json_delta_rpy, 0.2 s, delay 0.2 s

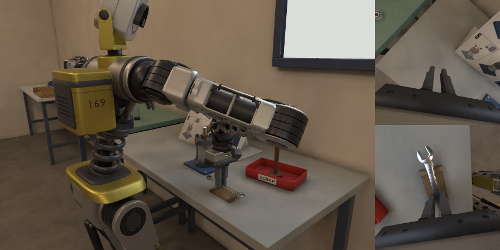R 280 -211 37, -3 0 -100, -100 9 3, 12. L 414 375 197, 37 16 -91, 39 -92 0, 16. Base. Camera -364 -765 473, 64 72 -26, 74 -67 -2

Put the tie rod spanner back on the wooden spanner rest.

{"right": {"position": {"x": 0.2, "y": -0.2, "z": -6.3}, "grip": 0.00}}
